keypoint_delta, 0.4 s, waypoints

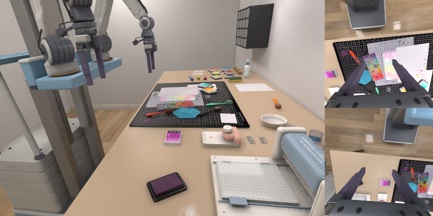R -236 129 602, 0 100 0, 16 0 99, 80. L -78 197 1051, 0 100 0, 16 0 99, 80. Camera 420, -3 39 92, 100 8 0

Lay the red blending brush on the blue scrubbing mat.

L502514484489500500497499499
